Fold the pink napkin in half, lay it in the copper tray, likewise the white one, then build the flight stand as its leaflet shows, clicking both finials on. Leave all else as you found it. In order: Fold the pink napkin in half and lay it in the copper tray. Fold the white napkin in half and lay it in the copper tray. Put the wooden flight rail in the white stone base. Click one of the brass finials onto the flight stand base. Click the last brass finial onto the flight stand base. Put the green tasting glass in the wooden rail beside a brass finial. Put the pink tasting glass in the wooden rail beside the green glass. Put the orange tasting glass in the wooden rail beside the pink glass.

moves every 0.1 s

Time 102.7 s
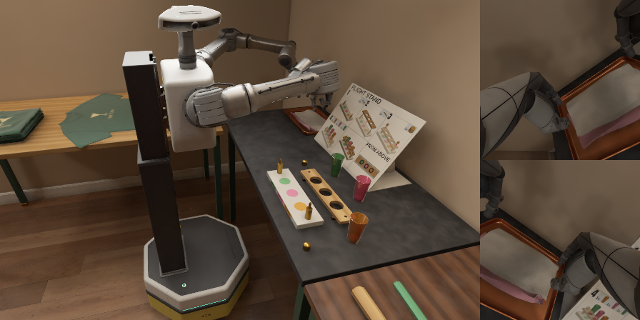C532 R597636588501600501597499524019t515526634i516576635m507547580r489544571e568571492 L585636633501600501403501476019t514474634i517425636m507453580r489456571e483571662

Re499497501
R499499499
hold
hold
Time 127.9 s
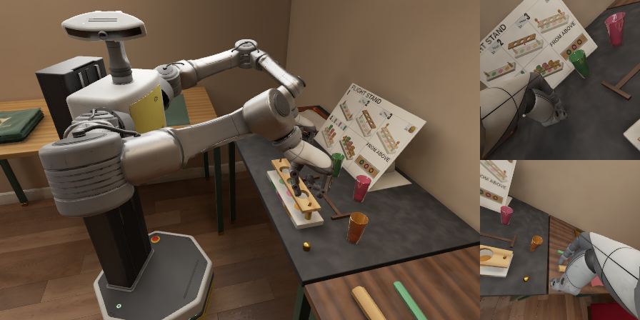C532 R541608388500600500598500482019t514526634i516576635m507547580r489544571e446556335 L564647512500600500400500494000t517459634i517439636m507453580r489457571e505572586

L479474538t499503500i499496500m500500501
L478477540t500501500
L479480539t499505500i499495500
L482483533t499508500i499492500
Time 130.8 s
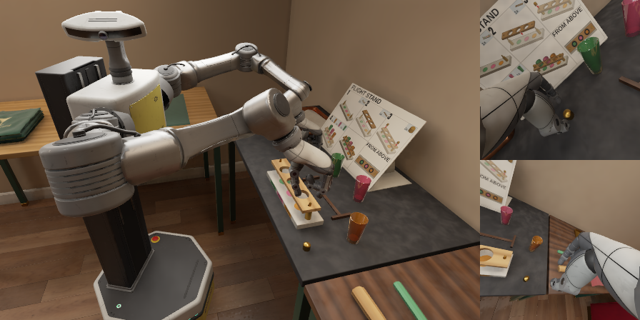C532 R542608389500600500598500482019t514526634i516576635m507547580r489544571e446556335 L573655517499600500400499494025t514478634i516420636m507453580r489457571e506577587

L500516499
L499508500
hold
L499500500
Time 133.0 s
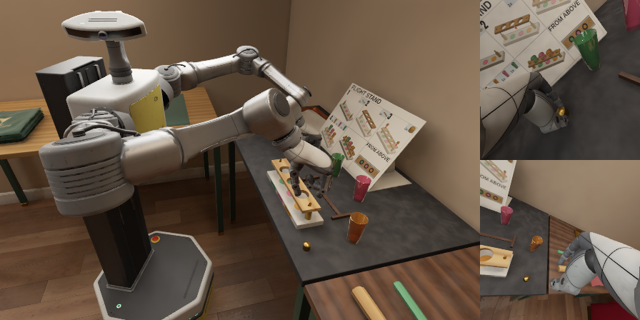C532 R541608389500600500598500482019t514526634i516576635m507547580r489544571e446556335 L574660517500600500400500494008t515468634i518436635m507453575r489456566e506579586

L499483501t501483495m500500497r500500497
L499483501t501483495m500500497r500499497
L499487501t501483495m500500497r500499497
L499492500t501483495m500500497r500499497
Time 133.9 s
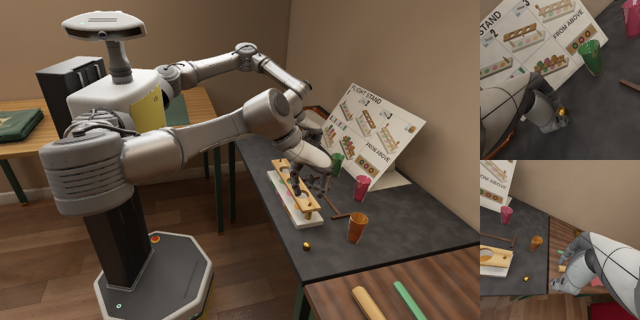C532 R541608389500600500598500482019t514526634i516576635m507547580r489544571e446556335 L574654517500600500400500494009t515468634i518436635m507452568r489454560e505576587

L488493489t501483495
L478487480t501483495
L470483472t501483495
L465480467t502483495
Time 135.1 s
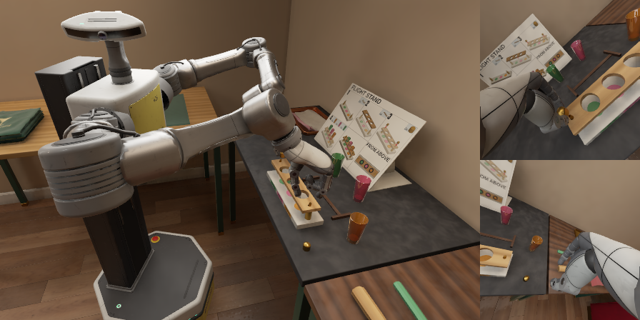C532 R541608388500600500598500482019t514526634i516576635m507547580r489544571e446556335 L540639483500600500400500494008t515468634i518436635m507452568r489454560e515567566

Lt502483495
Lt502483495
Lt502483495
Lt502483495
Lt502483495
Lt502483495
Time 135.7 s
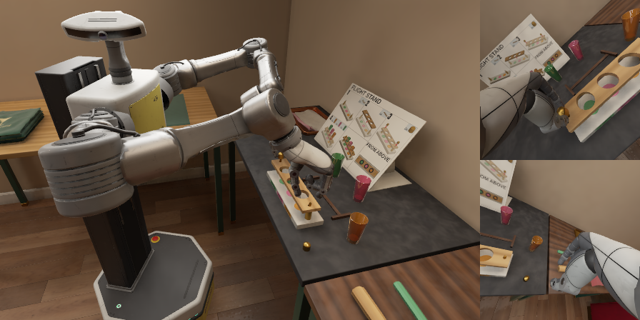C532 R541608388500600500598500482019t514526634i516576635m507547580r489544571e446556335 L539639482500600500400500494008t515468634i518436635m507452568r489454560e515567565

hold
hold
L499499502
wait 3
L499500500
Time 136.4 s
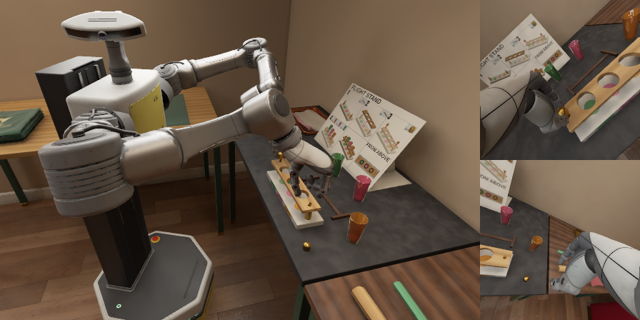C532 R541608388500600500598500482019t514526634i516576635m507547580r489544571e446556335 L539639482500600500400500494008t515468634i518436635m507452568r489454560e515567565

L499500500501500501500
L499501501502500501500
L499502501503500501500
L499504500
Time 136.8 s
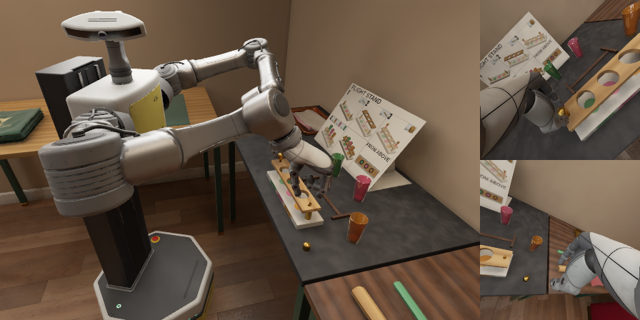C532 R541608388500600500598500482019t514526634i516576635m507547580r489544571e446556335 L539640482498600503400499494008t515468634i518436635m507452568r489454560e516567564

L500505500501500501500
L500506501
L499506501
L499505501
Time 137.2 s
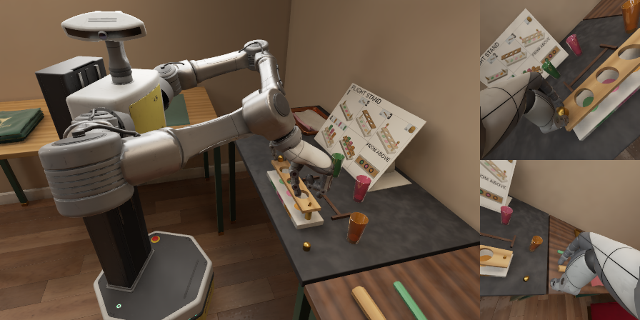C532 R541608388500600500598500482019t514526634i516576635m507547580r489544571e446556335 L539643482498600504400498494008t516468634i518436635m507452568r489454560e516568563

L499504501
hold
L499502501
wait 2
L499500501
L499499501
L499498501
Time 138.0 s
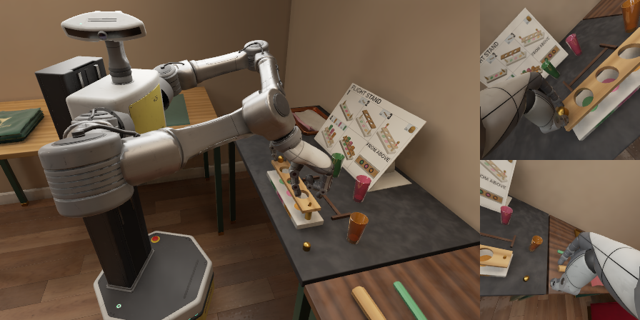C532 R541608388500600500598500482019t514526634i516576635m507547580r489544571e446556335 L539643482497600504400498494008t516468634i518436635m507452568r489454560e516569563

L499497501
hold
L498497500
hold
hold
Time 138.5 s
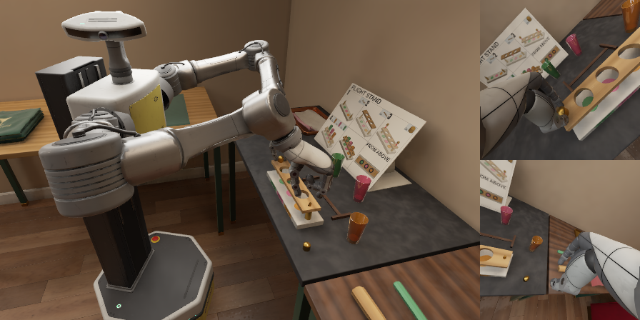C532 R541608388500600500598500482019t514526634i516576635m507547580r489544571e446556335 L539643482497600504400498494008t516468634i518435635m507452568r489454560e516569563

R501505503t500499500i500501500 Lt502488497i501512496
R503513505t500498500i500502500 L499498501t500496499i500504499
R506527507 Lt500501500i501500500
R508538508 L499497501i501500500
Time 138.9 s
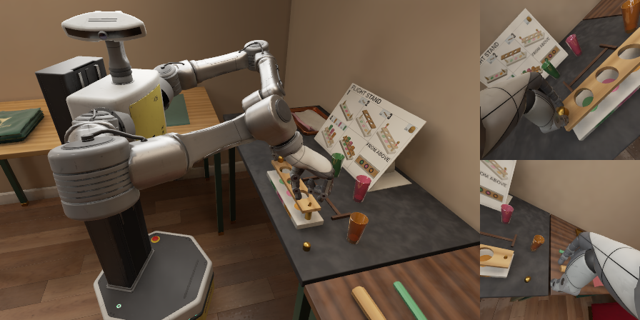C532 R543614390500600500598500482022t514524634i516577635m507547580r489544571e449559335 L539643482498600504400498494010t515468634i517434636m507452568r489454560e516569563

R509548509500501500500t500498500i500502500 L499494501t500501500i500500499
R509552509e521526505 L499489502t500501500i500500499
R508553508500501499500t500498500e519527505 L501481506500501500500t499503500i499497500
R507551508 L503474513500503499500t499507500i499491500m500500502r500501503
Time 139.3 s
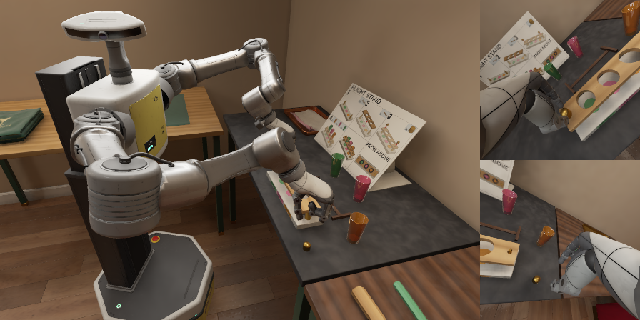C532 R547635393499600500598501481024t514523634i517579635m507547580r489544571e457569337 L539639483498600504400498494011t515470634i518433635m507452568r489454560e515566565

R504543506 L507472526499507499500t498510500i499488500m500503505r500502506
R502532505 L511474537498511499500t499507500m500501507r500503507
R501517503 L513483545497513500500m500500507r500502507
R500507502 L514492546497512500500i500498500m500499507r500501505
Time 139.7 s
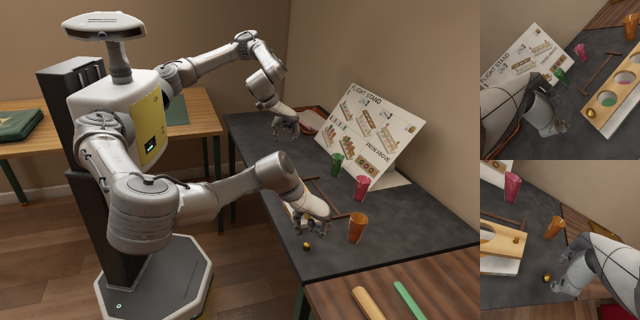C532 R549649395500600500598500481025t514522634i517579635m507547580r489544571e460578338 L543629494500600502400499506025t514478634i517422635m507454574r489457567e505562583

L511501537498509499500
L507505525499506499500e483502522
L503505511r500500501
hold
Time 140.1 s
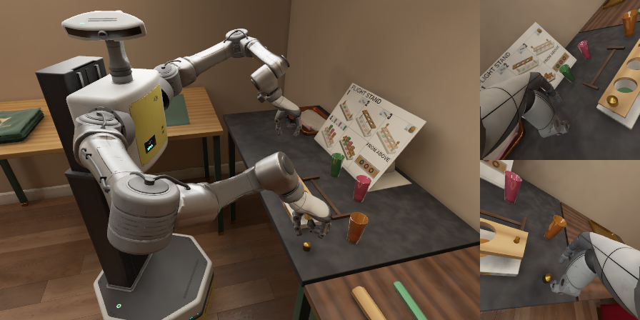C532 R549649395500600500598500481025t514522634i517579635m507547580r489544571e460578338 L547630507500600500402500518026t514479634i517420635m507453580r489457571e497562594

L499500500
L499499501
L499499501
hold
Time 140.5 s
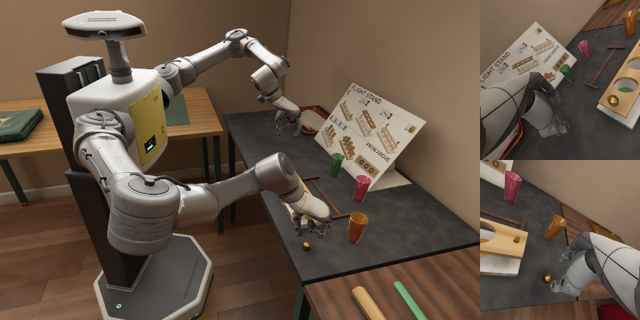C532 R549650395500600500598500481025t514522634i517579635m507547580r489544571e460578338 L547630507500600500402500518026t514479634i517420635m507453580r489457571e496563594

hold
hold
L499499499
R499499499
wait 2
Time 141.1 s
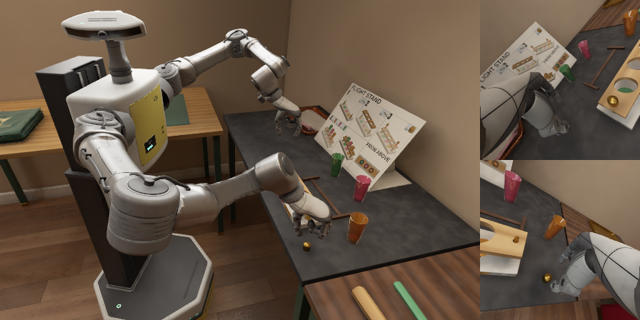C532 R549650395500600500598500481025t514522634i517579635m507547580r489544571e460578338 L547630507500600500402500518026t514479634i517420635m507453580r489457571e497563594

hold
R499504500
R499509500
R499517500
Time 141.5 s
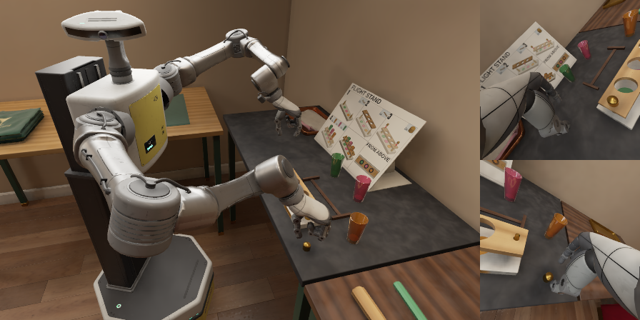C532 R549652394500600500598500481025t514522634i517579635m507547580r489544571e461580338 L547630507500600500402500518026t514479634i517420635m507453580r489457571e497563594

R499521500t501503500i500499500
R499522500t501506500i500496500
R498519500
R498512500t501505500i500496500
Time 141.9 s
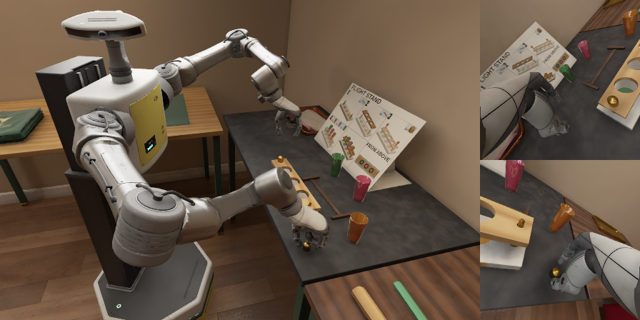C532 R549661394500600500598500481018t515527634i517576635m507547580r489544571e461585338 L547630507500600500402500518026t514479634i517420635m507453580r489457571e497563594

R499506500t501504500i500496500e503501502
Rt501504500i500496500e503499502
R499500500t501504500i500496500
Rt500499500i500496500
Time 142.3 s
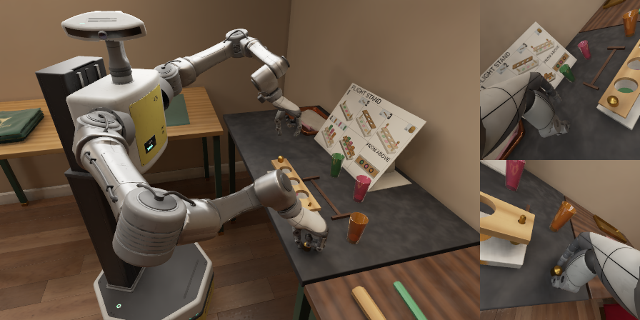C532 R549662394500600500598500481012t515531634i517572635m507547580r489544571e462586338 L547630507500600500402500518026t514479634i517420635m507453580r489457571e497563594

Ri500496500
Ri500496500
Ri500496500
Ri500495500
Ri500495500
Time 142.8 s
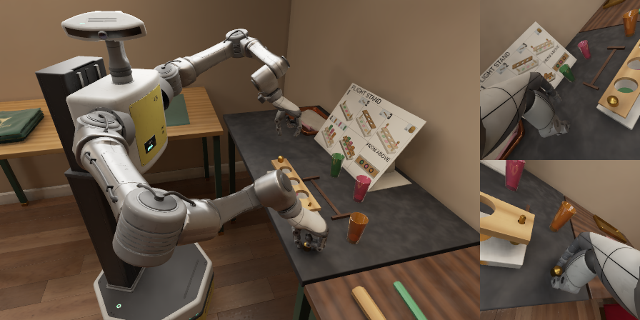C532 R549662394500600500598500481012t515529634i517568636m507547580r489544571e462586338 L547631507500600500402500518026t514479634i517420635m507453580r489457571e497563594

R499497500i500494500
R499493500i501494500
R499487500t501505499i501496498
R499483501t501512497i501492496m500500497r500500498
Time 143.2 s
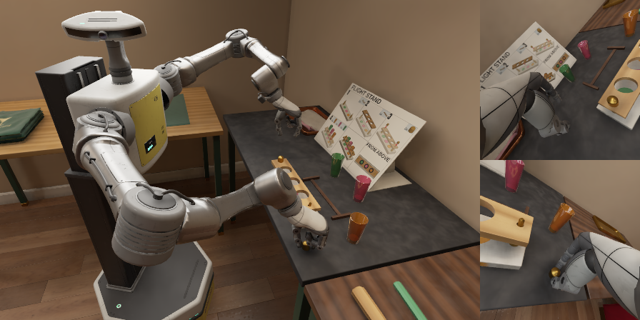C532 R549660394500600500598500481009t515529634i517562636m507547580r489544571e461584338 L547631507500600500402500518026t514479634i517420635m507453580r489457571e497563594

R499483501t501511498i501492497r500500497
R499487500t501508499m500500496r500500497
Rt500505499i501496499m500500497r500500497
R499497500t499495502i499506503m499500503r500500503
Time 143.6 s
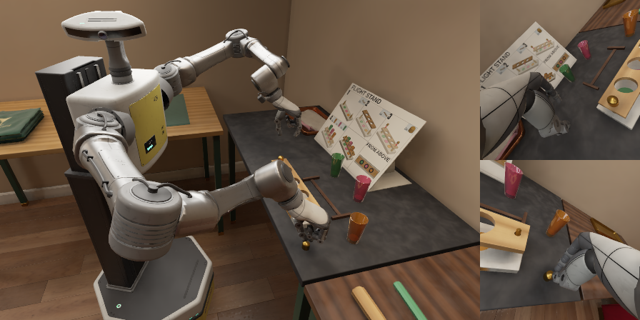C532 R549655394500600500598500481000t517540633i518554633m507547576r489544568e461582338 L547630507500600500402500518026t514479634i517420635m507453580r489457571e497563594

Rt499498502i499503503
Rt500500502
Rt500504501i500496500r500500501
Rt500502500i500503500
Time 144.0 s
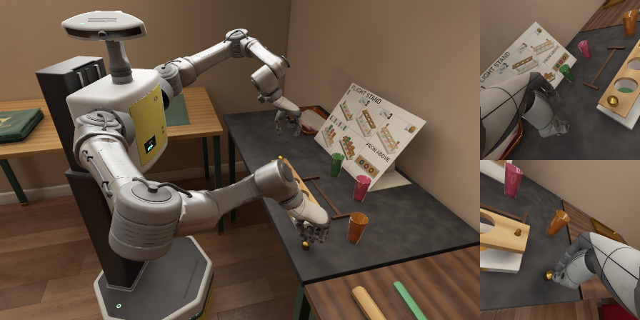C532 R549655394500600500598500481000t517539635i518557636m506547580r489544572e461582338 L547630507500600500402500518026t514479634i517420635m507453580r489457571e497563594

R499500500t499497500i499508500
Rt499492499i498515500
R499500501t499490500i499514499
R499500501t498489500i499513499
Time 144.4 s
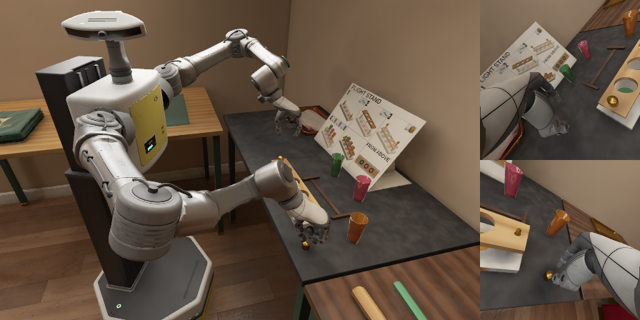C532 R549655394500600500598500481006t516535634i517566636m506547580r489544572e461582338 L547630507500600500402500518026t514479634i517420635m507453580r489457571e497563594

R499501501t498489500i500511500
hold
R500501501i500504500
R500502501
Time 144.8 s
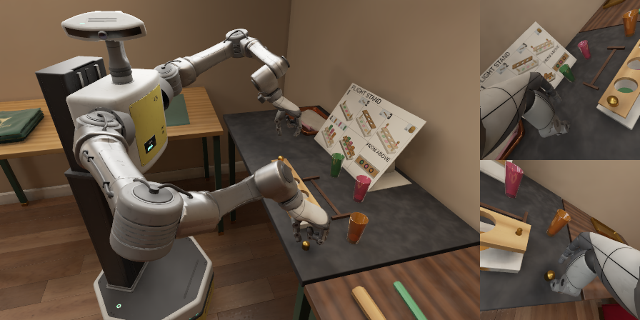C532 R549655395500600500598500481024t514523634i517579636m506547580r489544572e461582338 L547630507500600500402500518026t514479634i517420635m507453580r489457571e497563594

R499507501
R499512500
R499513500
R499512500
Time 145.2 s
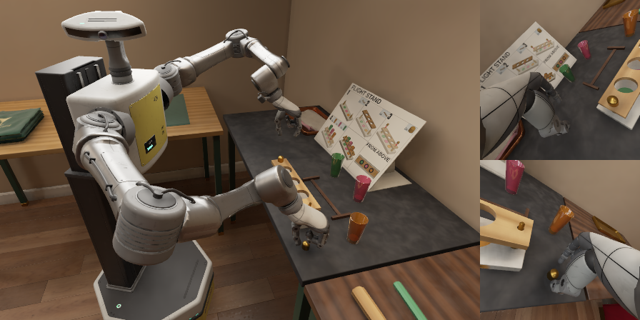C532 R549660395500600500598500481025t514522634i517579636m506547580r489544572e462585338 L547630507500600500402500518026t514479634i517420635m507453580r489457571e497563594

R499508500
R499503501
hold
hold
